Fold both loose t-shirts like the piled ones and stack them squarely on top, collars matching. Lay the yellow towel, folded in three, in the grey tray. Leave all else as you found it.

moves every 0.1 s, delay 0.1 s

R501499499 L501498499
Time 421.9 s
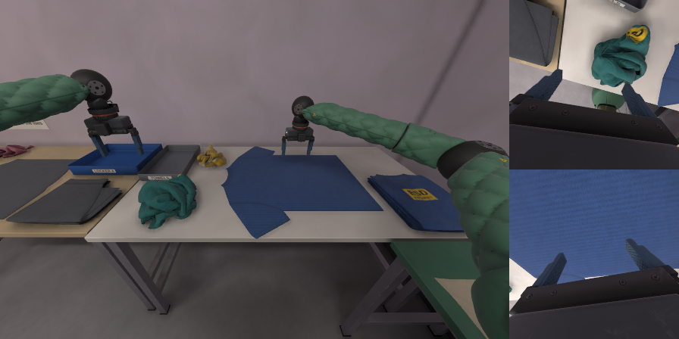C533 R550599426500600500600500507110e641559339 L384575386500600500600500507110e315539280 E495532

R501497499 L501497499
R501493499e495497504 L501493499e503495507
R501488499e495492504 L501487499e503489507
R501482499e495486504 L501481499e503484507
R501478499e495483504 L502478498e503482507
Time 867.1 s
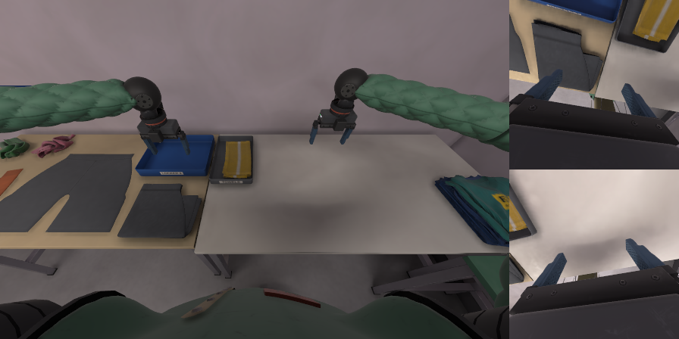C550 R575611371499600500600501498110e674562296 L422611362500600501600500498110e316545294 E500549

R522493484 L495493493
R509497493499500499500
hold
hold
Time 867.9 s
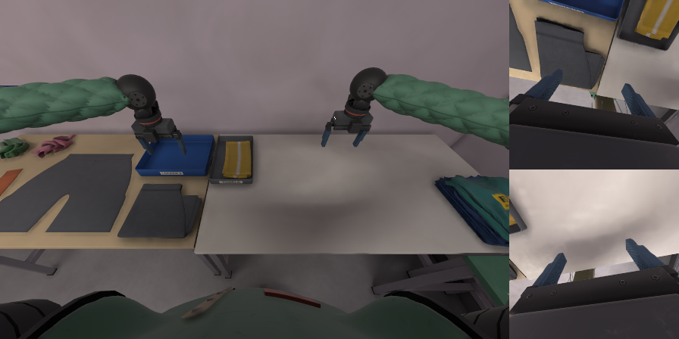C550 R579610368500600499600500498110e678561290 L421610361500600500600500498110e315545292 E500549

hold
R500499499
L500499499
hold
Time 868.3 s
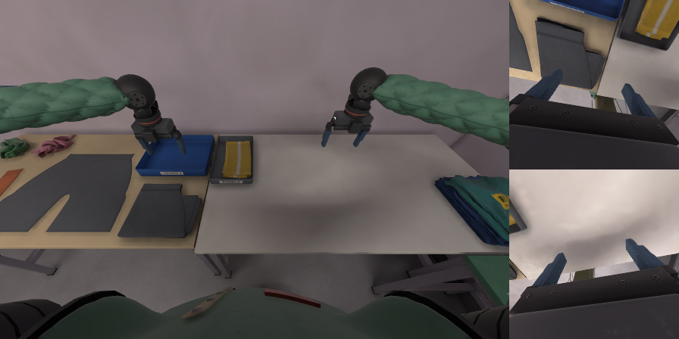C550 R579610368500600499600500498110e678561290 L420610361500600500600500498110e315545292 E500549

hold
hold
hold
hold
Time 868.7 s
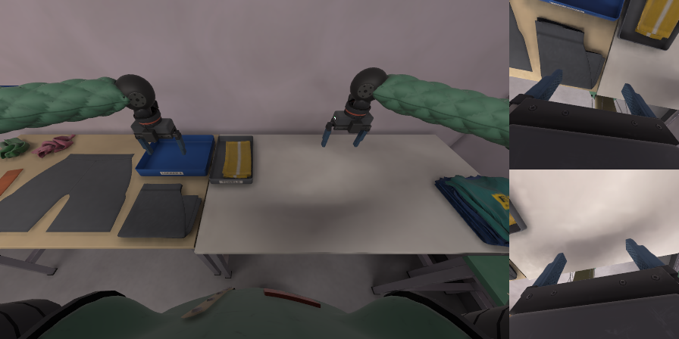C550 R579610368500600499600500498110e678561290 L420610361500600500600500498110e315545292 E500549

hold
hold
hold
hold
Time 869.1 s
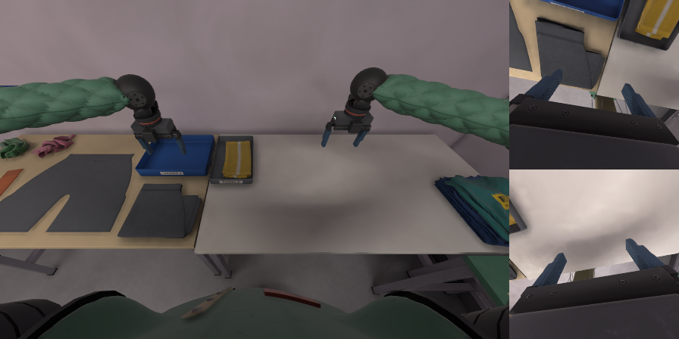C550 R579610368500600499600500498110e678561290 L420610361500600500600500498110e315545292 E500549

done
